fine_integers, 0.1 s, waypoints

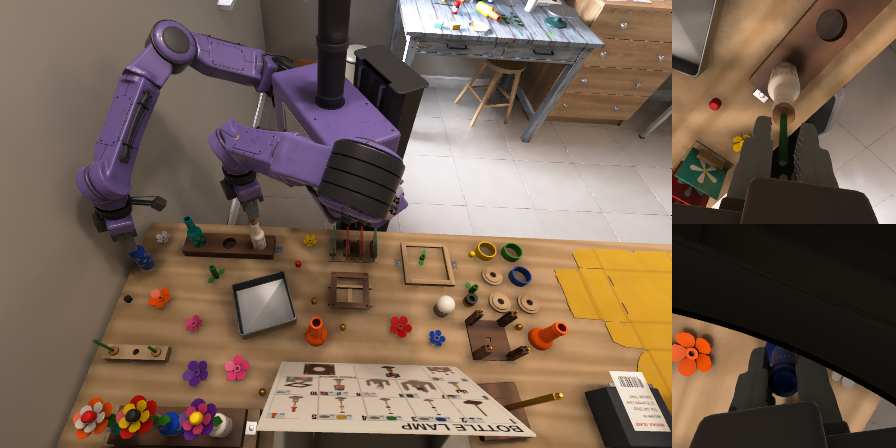R 593 -32 114, 20 0 -98, 3 -100 0, 21. L 299 65 190, 0 0 -100, 3 -100 0, 20. Base. Camera 385 578 833, -32 -48 -81, -87 49 5
59310,-3187,11418,-31224,-405,-3224,2090,29881,6515,18974,-31413,-399,0,2001,0,0,0

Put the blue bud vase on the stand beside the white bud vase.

59310,-3187,12918,-31194,-406,-3237,1559,29881,6515,19974,-31365,-275,1,2001,-1,0,2
